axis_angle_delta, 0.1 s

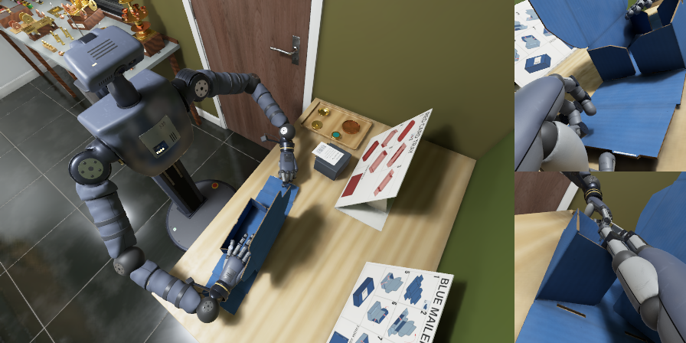R 516 -119 8, -16 57 -81, -1 82 58, 30, tips 57 104 74, 27 143 97, 4 154 102, -18 146 96, -40 121 87. L 468 230 22, 11 -44 -89, -65 64 -40, 29, tips 17 -17 107, 16 -77 108, 6 -44 74, -10 -40 66, -21 -39 59. Base. Camera 778 -204 969, -39 37 -84, 79 61 -9

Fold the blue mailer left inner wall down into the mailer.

right position: -0.2 0.0 -0.8; rotation: -0.33 0.94 0.08 1.5; gripper: 3.0; thumb: 0.0 0.0 0.1; index: 0.0 0.1 0.0; middle: 0.0 0.0 -0.1; ring: 0.0 0.1 -0.2; little: 0.0 -0.1 0.0
left position: 0.2 -0.3 0.7; rotation: -0.99 -0.16 0.02 9.4; gripper: 2.8; thumb: 0.1 -0.1 -0.1; index: 0.0 0.0 0.0; middle: 0.0 0.0 -0.1; ring: 0.0 0.0 0.0; little: -0.1 0.0 -0.1
base: 0.0 0.0 0.0
